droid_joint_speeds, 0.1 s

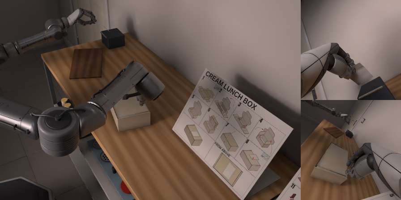R joints 63 52 -56 83 116 -54 -50, 716 -153 158, 5 25 -97, 18 95 26, 9, tips 16 38 134, 25 63 135, 6 64 135, -11 65 131. L joints 5 40 12 89 34 -2 5, 680 642 179, 87 13 -47, -46 -7 -88, 0, tips 17 -44 134, 24 -56 135, 7 -57 135, -11 -50 131. Torso joints 729. Base. Camera 418 -1110 920, 26 75 -60, 94 -33 0

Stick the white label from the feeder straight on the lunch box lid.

[-0.01, 0.00, 0.01, -0.01, 0.01, -0.01, -0.02, 0.91, 0.000, 0.000, 0.000, 0.000, 0.000, 0.000, 0.000, 0.000, 0.000, 0.000, 0.000, 0.000, 0.06, -0.59, 0.48, 0.60, 0.77, -0.72, -1.36, 1.00, 0.000, 0.000, 0.000, 0.000, 0.000, 0.000, 0.000, 0.000, 0.000, 0.000, 0.000, 0.000, 0.001, 0.000, 0.000, 0.00]
